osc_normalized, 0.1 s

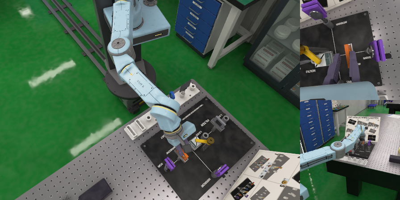R 872 -94 113, 60 15 -78, 25 -97 0, 22. Camera 1010 -309 860, -44 22 -87, 40 92 3

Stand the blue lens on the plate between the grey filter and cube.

[0.002, -0.007, 0.002, 0.000, 0.000, 0.000, 0.39]
